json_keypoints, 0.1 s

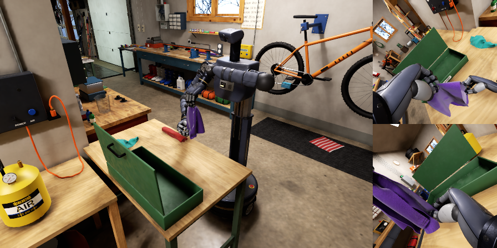R 525 23 217, 20 98 -9, 98 -20 0, 0, tips 15 41 125, 22 51 126, 4 50 126, -13 47 122, -28 49 109. L 522 58 410, 5 -2 -100, -96 26 -6, 0, tips 16 -47 121, 22 -59 125, 4 -56 124, -13 -53 122, -28 -55 109. Base. Camera 1371 953 926, -59 -66 -46, -74 68 -2
{"right": {"points": [500.5, -93.9, 228.4, 514.8, 25.1, 217.4, 534.4, 21.1, 217.5], "thumb": [15.4, 41.2, 125.2], "index": [22.3, 50.6, 125.8], "middle": [3.8, 50.1, 125.6], "ring": [-12.8, 47.4, 121.9], "little": [-27.7, 48.7, 109.3]}, "left": {"points": [515.2, 60.5, 530.3, 512.1, 60.9, 409.9, 531.4, 55.8, 411.1], "thumb": [16.1, -46.7, 121.0], "index": [21.9, -58.9, 125.3], "middle": [3.6, -55.5, 124.4], "ring": [-12.6, -52.6, 121.5], "little": [-27.7, -55.1, 109.3]}, "base": [0.0, 0.0, 0.000]}

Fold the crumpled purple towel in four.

{"right": {"points": [500.7, -93.9, 253.3, 514.9, 25.1, 242.2, 534.5, 21.1, 242.3], "thumb": [19.0, 74.9, 108.1], "index": [19.0, 32.2, 117.3], "middle": [4.9, 41.4, 121.0], "ring": [-12.8, 48.1, 121.9], "little": [-27.7, 49.4, 109.3]}, "left": {"points": [515.4, 60.5, 555.2, 512.3, 60.9, 434.8, 531.6, 55.8, 435.9], "thumb": [18.9, -66.0, 110.9], "index": [19.8, -42.8, 119.0], "middle": [4.2, -49.5, 121.5], "ring": [-12.6, -52.5, 121.5], "little": [-27.7, -55.0, 109.3]}}
